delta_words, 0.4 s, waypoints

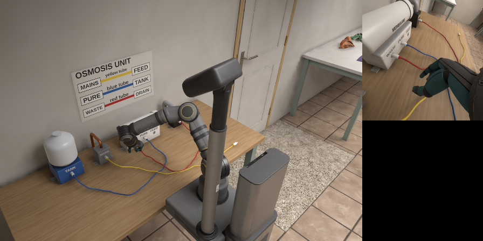R -237 976 1140, -39 90 20, 84 26 48, 16, tips 12 20 104, 13 59 105, 6 37 62. Base. Camera 1074, 1 56 83, 100 -2 0

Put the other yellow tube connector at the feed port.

R right 161 up 3 away 41 cw 21 tipright 5 open 1t500500500i500500500m500500500 B500500500
